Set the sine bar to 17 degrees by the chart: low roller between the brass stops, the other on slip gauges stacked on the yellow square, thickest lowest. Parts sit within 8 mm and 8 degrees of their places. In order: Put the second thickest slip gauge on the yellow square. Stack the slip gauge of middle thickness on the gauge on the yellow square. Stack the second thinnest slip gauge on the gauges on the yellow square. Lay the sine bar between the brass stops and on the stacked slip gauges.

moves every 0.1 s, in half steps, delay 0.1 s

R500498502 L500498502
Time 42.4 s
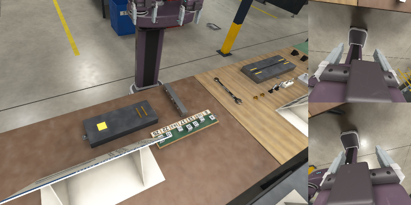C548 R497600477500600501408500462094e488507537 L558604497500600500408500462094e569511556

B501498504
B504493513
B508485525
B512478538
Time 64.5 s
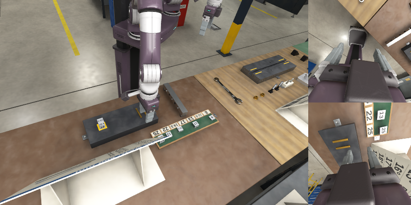C548 R508651365499600500547500412046e502540410 L578604478500600500449500414094e552512532

R602504515
R600506515
R600506513500498498500
R600508515
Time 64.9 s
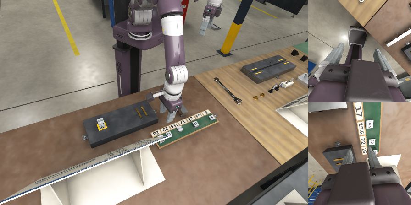C548 R531653367499600500547500412046e515543412 L579604478500600500449500414094e552512532

R602510515
R600512515
R596516513
R581522511500498498500
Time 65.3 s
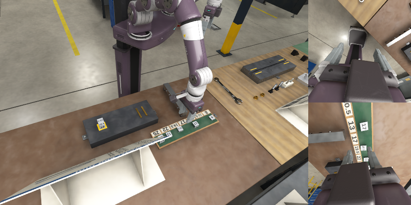C548 R552655370499600500548501412046e528549414 L579604478500600500449500414094e552512532

R561524509
R533516507
hold
R500498502
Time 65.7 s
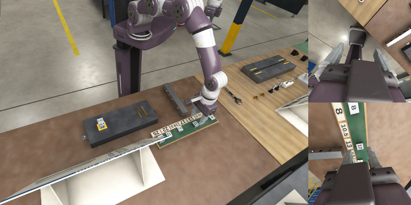C548 R566660371499600501549501413046e535556414 L579604478500600500449500414094e552512532

R500498502
hold
hold
hold
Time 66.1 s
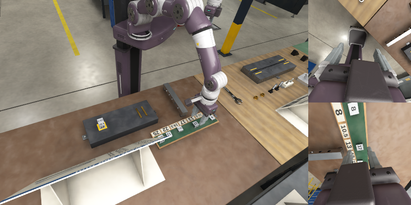C548 R566660371500600500549500413046e535556414 L578604478500600500449500414094e552512532

hold
R500524502
R500550502
R500554502
R500542502
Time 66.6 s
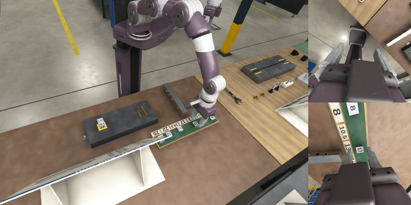C548 R566666371500600501549501413046e536561413 L578604478500600500449500414094e552512532

R498524502
hold
R500498502
R500498502
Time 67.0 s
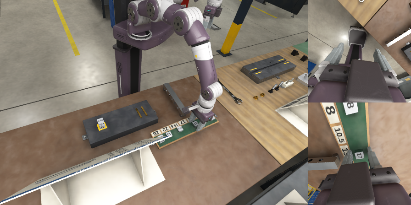C548 R566672371500600500549500413046e537565412 L578604478500600500449500414094e552512532

hold
R500498502500502500460
R500498502500502500460
R498496504498500500466
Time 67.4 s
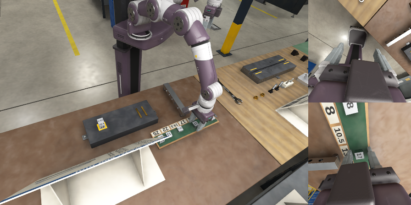C548 R566673371500600500548500412034e537566412 L579604478500600500449500414094e552512532

hold
hold
hold
R500474502
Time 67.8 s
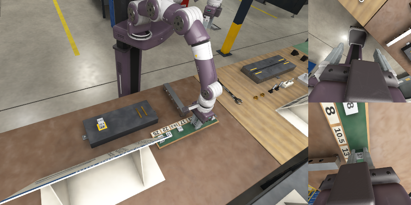C548 R566672371500600500548500412023e537565412 L578604478500600500449500414094e552512532

R498452502
R498442504
R498446504
R498466502
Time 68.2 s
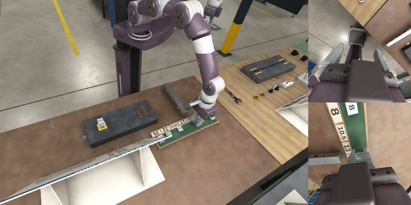C548 R566665371500600499548499412023e536559414 L578604478499600500449500414094e552512532

hold
hold
R500498502
R494496503
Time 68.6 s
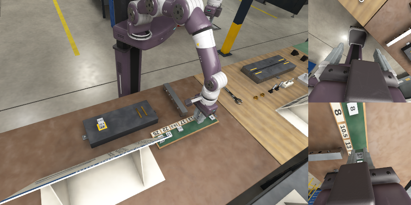C548 R566661371500600500548500412023e536557414 L579604478499600500449500414094e552512532

R466490501
R431482496
R407480492
R395480489
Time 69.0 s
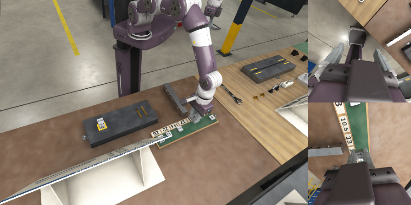C548 R559659370500600499548499412023e531553414 L579604478499600500449500414094e552512532

R393480490502502502500
R393482492
R393482490
R391480490
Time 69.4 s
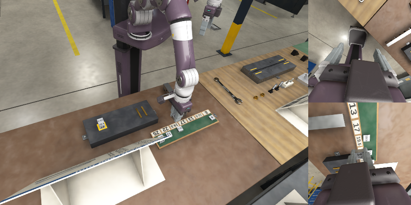C548 R536655368501600500548500412023e518545412 L578604478499600500449500414094e552512532

R391480490
R391482490498502502500
R391484490
R391484490
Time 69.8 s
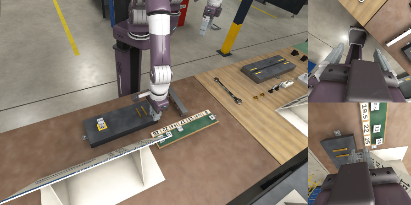C548 R512652365500600500547500412023e504541411 L578604478499600500449500414094e552512532

R391486490
R391486490
R391486490500502502500
R390488488
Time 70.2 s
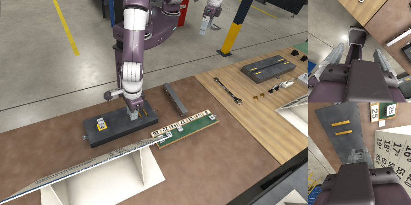C548 R488649363500600500547500412023e490540411 L578604478499600500449500414094e552512532

R391494490
R399500491
R423514493
R451528494
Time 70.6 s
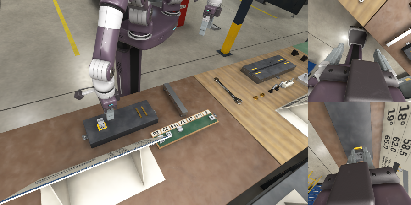C548 R465648360500600500546500411023e477542410 L578604478499600500449500414094e552512532

R478532498
R494528501500502500500
R500514502
hold
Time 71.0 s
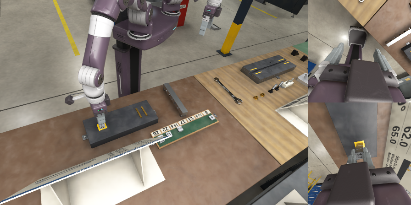C548 R459655360500600500546500411023e473548408 L578604478500600500449500414094e552512532

R500500502
hold
R500500502500500500523
hold
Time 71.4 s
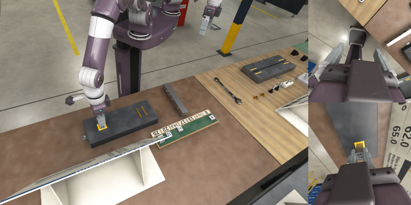C548 R459655360500600500545500411023e473548407 L578604478500600500449500414094e552512532

R500500502
hold
hold
hold
R505468506498506502512
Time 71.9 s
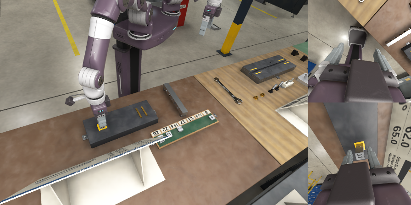C548 R459656360500600500545500411046e473549407 L578604478500600500449500414094e552512532

R513442513498514502500
R531442527498522504500
R546452540498530504500
R554462547498534504500
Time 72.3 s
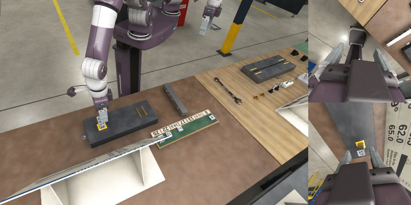C548 R462647362498600499536500407058e476540412 L578604478500600500449500414094e552512532

R557470549501536506500
R559476551501536506500
R559480553501534506500
R561484553501534506500
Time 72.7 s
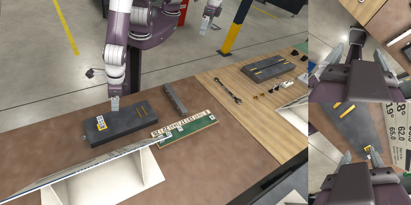C548 R475640372493600499510500401058e485530420 L578604478500600500449500414094e552512532

R561490555500536504500
R561496555502536504500
R561498555503534506500
R563502555503534506500
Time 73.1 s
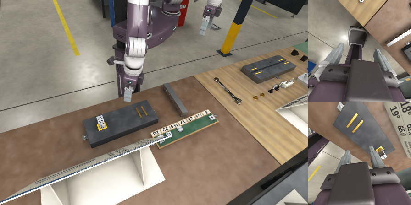C548 R488638383488599501484499401058e494525426 L578604478500600500449500414094e552512532

R563504555502536504500e539492509 Le500502500
R563504555504536504500
R563506555504534504500
R563508557504534504500
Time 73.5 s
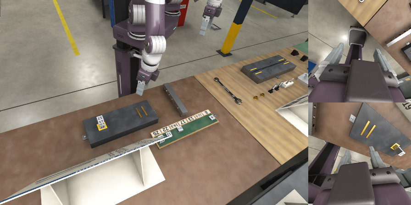C548 R502639395485599507458499409058e503523429 L578604478500600500449500414094e552512532

R561510557504536504500
R561514555504536504500
R563518555504536502500
R563520555506536501500
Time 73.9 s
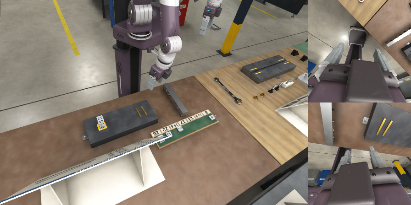C548 R516641406483598513436499423058e511524431 L578604478500600500449500414094e552512532

R561522555506536501500
R561526553506534501500
R559530551506534501500
R552536545506534501500
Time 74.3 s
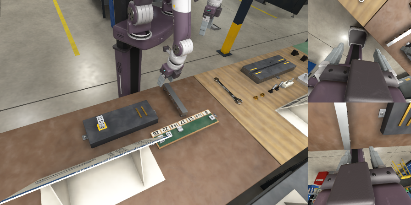C548 R529646417485597521418499443058e521528432 L578604478500600500449500414094e552512532

R541538536506530499500
R522524522504518498500
hold
hold
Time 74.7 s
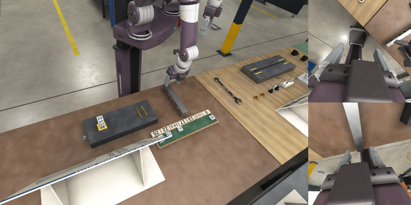C548 R538653424488596527408499461058e527534430 L579604478500600500449500414094e552512532

hold
hold
hold
hold
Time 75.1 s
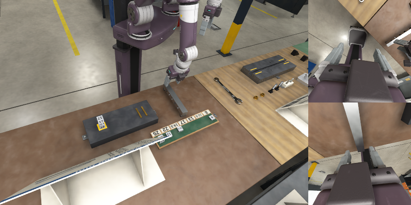C548 R538653424489596527408500461058e527534430 L578604478500600500449500414094e552512532

hold
hold
R512512473
R523526446
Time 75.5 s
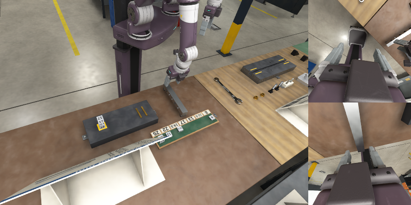C548 R538654424489596527408500461058e527534430 L578604478500600500449500414094e552512532

R525542442
R520554452500502500500
R511554471
R503544492
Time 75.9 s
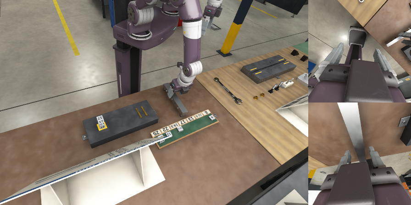C548 R543664412489595528407500462058e531545422 L579604478500600500449500414094e552512532

R500526502
hold
R498500502
hold
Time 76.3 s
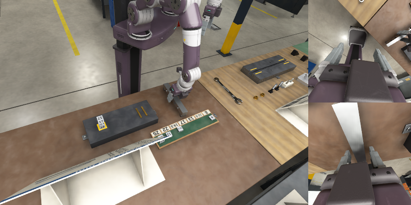C548 R543669411489595528408500462058e532550419 L578604478500600500449500414094e552512532

R500500502
R500498502498500500460
R500498502498500500460
R500498504500500500460
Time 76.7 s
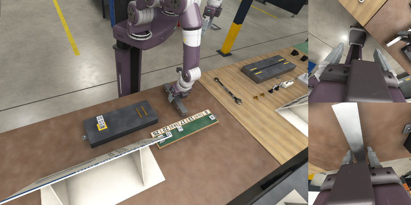C548 R543669411489596527407500462032e533550419 L578604478500600500449500414094e552512532

R498498502500500500490
R498498502500500500490
R500498502500500500490
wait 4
R498474502
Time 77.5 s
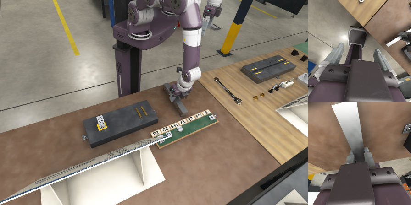C548 R543669411489596527407500462029e533550419 L578604478500600500449500414094e552512532

R498448504
R498438504
R498444504
R498466504
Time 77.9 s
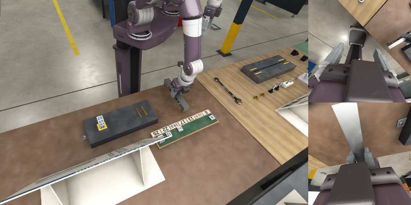C548 R543659411489596527407500462029e530543422 L578604478499600500449500414094e552512532

hold
hold
hold
R498496502
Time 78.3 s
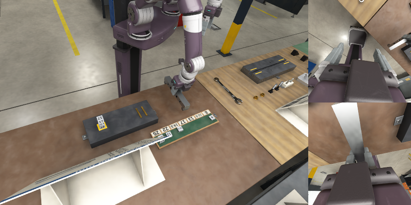C548 R543657411489596527407500462029e529541424 L579604478499600500449500414094e552512532

R490488495498508498500
R474478480496522498500
R461470469494530499500
R459466466494534499500
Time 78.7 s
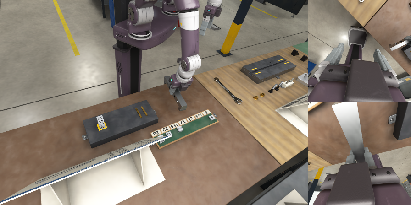C548 R540654408493596526404500472029e526539423 L579604478499600500449500414094e552512532

R459466466494536499500
R459466464492534501500
R459464464492534501500
R459464466492536501500
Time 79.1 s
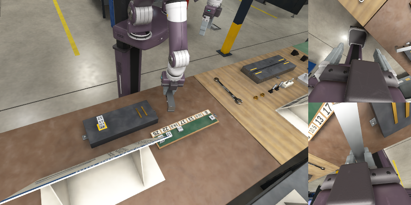C548 R531647399500598522400501499029e516533423 L578604478499600500449500414094e552512532

R459464466492536503500
R459464466494534503500
R459464464494534503500
R457468464492534503500
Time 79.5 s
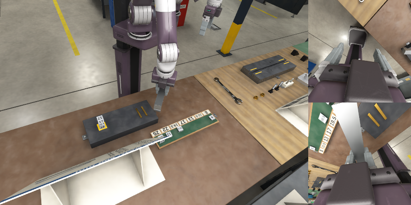C548 R521640391505599516404500526029e508528424 L578604478499600500449500414094e552512532

R455472464492534503500
R452476462492536505500
R452484460492536505500
R450492458494534505500
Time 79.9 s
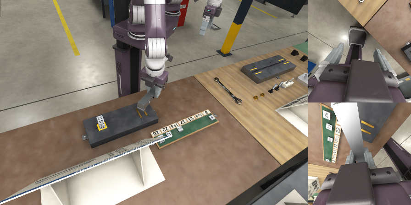C548 R511634382506599510414500552029e501526425 L578604478499600500449500414094e552512532

R450500458494534505500
R450506458492536505500
R452512460493536507500
R452518460495534507500
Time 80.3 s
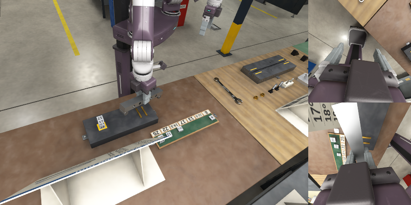C548 R500635373505600504432500573029e496528421 L578604478499600500449500414094e552512532

R457524464495534507500
R463532471495532507500
R476528482496524504500
R489512493
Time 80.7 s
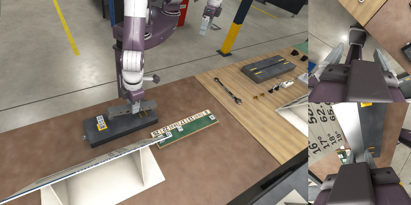C548 R491642365501600501452500588029e492534415 L578604478500600500449500414094e552512532

R498500500498502502500
hold
hold
hold
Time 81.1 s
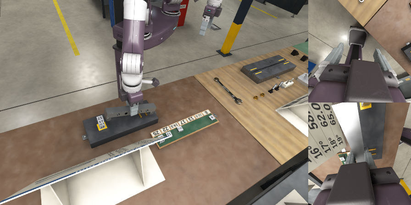C548 R491643364500600500454500589029e492535414 L579604478500600500449500414094e552512532

hold
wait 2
R480500518
R459506530
R457516530
